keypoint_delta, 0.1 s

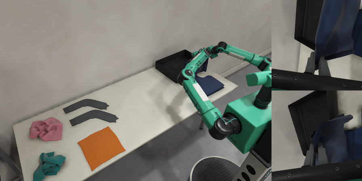R 624 942 1576, -37 73 57, 40 68 -62, 8. L 460 937 1474, -37 73 57, 41 68 -60, 9. Base. Camera 2039, -2 65 76, 100 3 0

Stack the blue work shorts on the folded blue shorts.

R504514494500500500496494506 L505515494494494506498499500 B500500500
